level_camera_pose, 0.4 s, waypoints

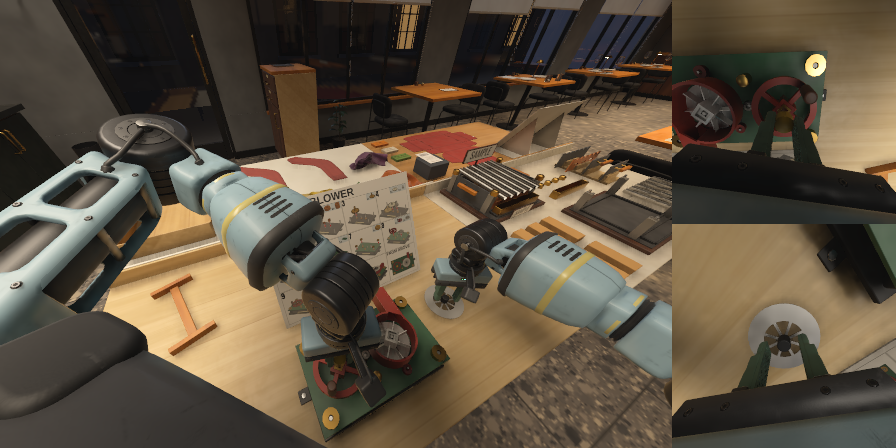R 290 525 322, 1 100 0, -100 1 9, 37. L 6 441 148, 0 100 0, -98 0 -18, 23. Base. Camera 559, 0 65 76, 100 0 0
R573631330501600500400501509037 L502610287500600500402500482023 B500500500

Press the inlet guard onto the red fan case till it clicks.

R573634330501600501400500509000 L502616287500600500402500482000
